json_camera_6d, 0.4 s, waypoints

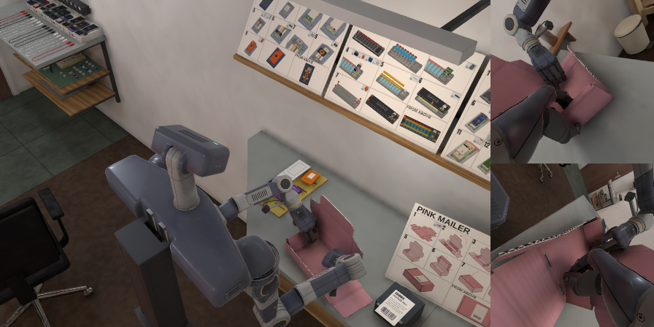R 335 391 1797, 39 46 80, -72 -39 58, 0, tips 27 50 121, 20 59 126, 4 54 124, -12 51 122, -27 54 109. L 238 286 1908, 30 68 66, -44 -51 73, 23, tips 15 -29 123, 24 -67 125, 6 -65 124, -11 -44 57, -22 -41 53. Base. Camera 1545, -5 -73 -68
{"right": {"position": [0.335, 0.391, 1.797], "rotation": [-0.576, 0.798, -0.179, -0.719, -0.390, 0.575], "gripper": 0.000, "thumb": [0.027, 0.050, 0.121], "index": [0.020, 0.059, 0.126], "middle": [0.004, 0.054, 0.124], "ring": [-0.012, 0.051, 0.122], "little": [-0.027, 0.054, 0.109]}, "left": {"position": [0.238, 0.286, 1.908], "rotation": [-0.842, 0.518, -0.148, -0.445, -0.514, 0.734], "gripper": 0.023, "thumb": [0.015, -0.029, 0.123], "index": [0.024, -0.067, 0.125], "middle": [0.006, -0.065, 0.124], "ring": [-0.011, -0.044, 0.057], "little": [-0.022, -0.041, 0.053]}, "base": [0.000, 0.000, 0.000]}

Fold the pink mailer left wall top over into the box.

{"right": {"position": [0.336, 0.391, 1.799], "rotation": [-0.575, 0.798, -0.180, -0.719, -0.388, 0.577], "gripper": 0.000, "thumb": [0.019, 0.052, 0.120], "index": [0.021, 0.052, 0.124], "middle": [0.004, 0.054, 0.124], "ring": [-0.012, 0.051, 0.122], "little": [-0.027, 0.054, 0.109]}, "left": {"position": [0.233, 0.293, 1.921], "rotation": [-0.851, 0.501, -0.158, -0.463, -0.574, 0.675], "gripper": 0.007, "thumb": [0.020, -0.070, 0.104], "index": [0.021, -0.046, 0.118], "middle": [0.005, -0.048, 0.116], "ring": [-0.010, -0.043, 0.056], "little": [-0.022, -0.042, 0.051]}, "base": [0.000, 0.000, 0.000]}
